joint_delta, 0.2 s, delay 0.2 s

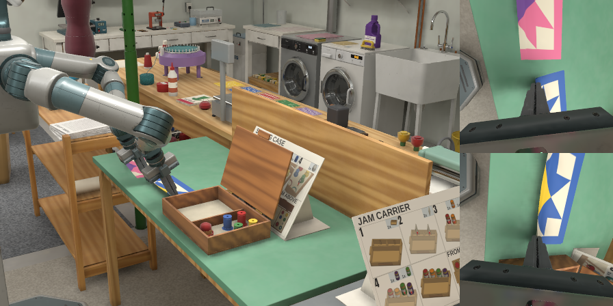R joints 71 47 -111 116 -146 62 -3, 560 -237 28, 40 2 -92, 91 5 40, 2. L joints 78 10 -120 106 44 -73 27, 549 -3 28, 41 2 -91, 91 5 41, 2. Torso joints 813. Base. Camera -254 -2060 913, 47 81 -34, 87 -50 0

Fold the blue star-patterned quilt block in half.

R486503500509471505515498 L490498495508479489516498 B500500500
